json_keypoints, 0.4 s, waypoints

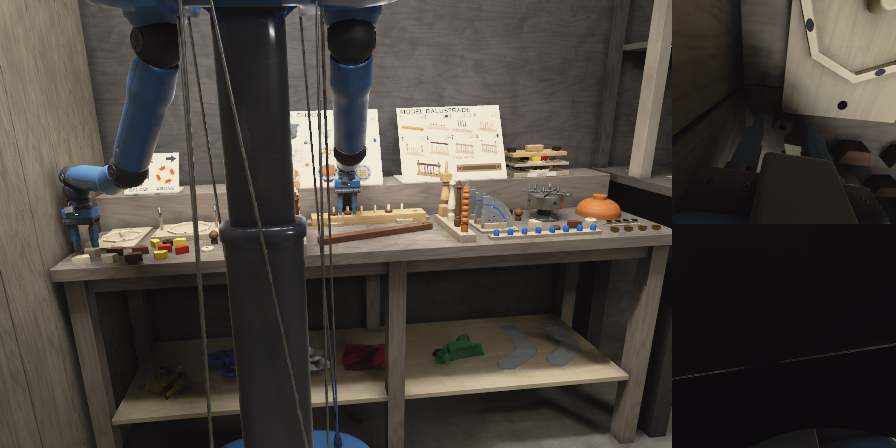R 626 -258 46, 1 1 -100, 1 -100 -1, 41. L 424 607 28, 0 0 -100, -8 -100 0, 47. Base. Camera -1051 -72 478, 96 -8 -27, -9 -100 -3
{"right": {"points": [625.5, -258.8, 166.1, 626.0, -227.7, 46.3, 626.4, -288.3, 46.0]}, "left": {"points": [423.9, 607.4, 147.5, 421.1, 574.1, 27.5, 426.3, 640.7, 27.5]}, "base": [0.0, 0.0, 0.000]}

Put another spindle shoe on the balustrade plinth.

{"right": {"points": [625.5, -259.3, 165.6, 626.0, -228.1, 45.8, 626.4, -288.9, 45.4]}, "left": {"points": [424.0, 607.4, 132.6, 421.2, 574.2, 12.5, 426.4, 640.8, 12.6]}}
